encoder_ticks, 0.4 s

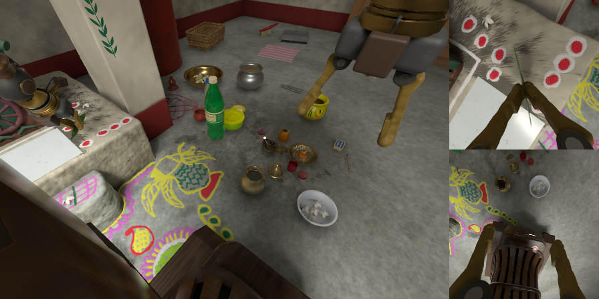R joints 101 -1 60 85 104 61 -100, 427 50 369, 0 0 -100, 0 -100 0, 100. L joints 72 76 24 69 -47 8 16, 222 720 154, 28 32 -90, 72 -70 -3, 0. Torso joints 10. Camera 144 49 548, 53 42 -74, 61 -79 -1
3195,2033,2730,3013,3236,2746,907,100,2871,2908,2318,2830,1513,2143,2225,0,10

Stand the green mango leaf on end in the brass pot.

3195,2033,2730,3013,3236,2746,907,100,3002,2845,2178,2947,1714,2230,2237,0,10
